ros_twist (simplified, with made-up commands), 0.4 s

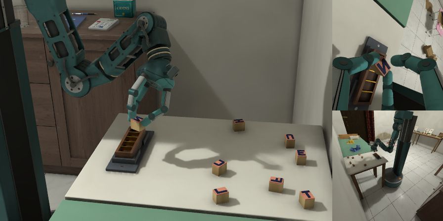R 392 -132 118, -26 -67 -69, -94 0 34, 26, tips 0 -24 153, 13 7 149, -21 12 152. Base. Camera 791 -1124 642, -28 86 -43, 95 30 -3

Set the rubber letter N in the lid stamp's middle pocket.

twist: {linear: {x: -0.062, y: 0.047, z: -0.060}, angular: {x: 0.02, y: -0.01, z: 0.72}}
gripper: {position: 0.011}
thumb: {thumb_x: 0.000, thumb_y: 0.000, thumb_z: 0.000}
index: {index_x: 0.000, index_y: 0.000, index_z: 0.000}
middle: {middle_x: 0.000, middle_y: 0.000, middle_z: 0.000}
cmd_vel: {linear: {x: 0.000, y: 0.000}, angular: {z: 0.000}}
